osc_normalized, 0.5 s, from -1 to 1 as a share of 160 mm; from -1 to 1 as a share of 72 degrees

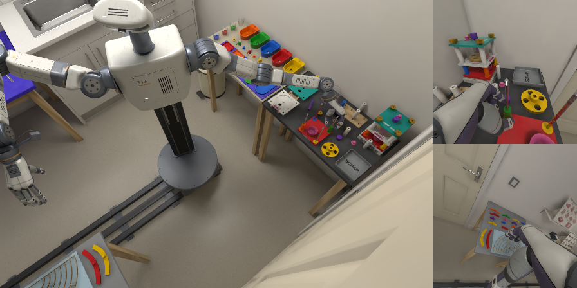R 390 -488 405, 0 0 -100, 100 0 0, 96, tips 15 -12 123, 21 106 124, 4 106 125, -13 107 122, -28 104 102. L 355 785 64, 44 -34 -83, -64 -76 -2, 16, tips 15 -25 125, 16 -68 125, 6 -44 71, -9 -40 63, -22 -40 57. Base. Camera 891 60 1276, -46 9 -88, 30 95 -6

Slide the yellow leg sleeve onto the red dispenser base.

[0.000, 0.000, 0.000, 0.000, 0.000, 0.000, -1.00, 0.000, 0.000, 0.000, 0.000, 0.000, 0.000, 0.000, 0.000, 0.000, 0.000, 0.000, 0.000, 0.000, 0.000, 0.000, -0.004, -0.004, 0.513, 0.000, 0.000, 0.000, 0.66, 0.000, 0.000, 0.000, 0.000, 0.000, 0.000, 0.003, 0.003, 0.015, 0.000, 0.001, 0.008, 0.004, 0.000, 0.013, 0.000, 0.000, 0.000]
